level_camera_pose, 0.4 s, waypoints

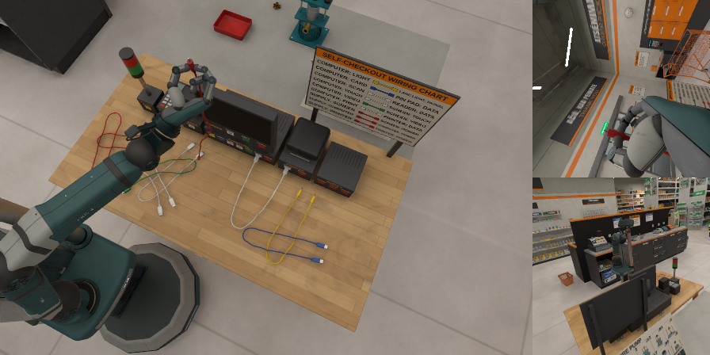R -150 558 461, 8 -57 82, 100 6 -5, 2, tips 19 33 107, 21 54 108, 6 46 62. Base. Camera 2088, 0 94 35, 100 0 0
R463640365508443582600506495002t500500500i500500500m500500500 B500500500

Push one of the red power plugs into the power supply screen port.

R462639365508443582600506495000t501508496i500492495 B601500498
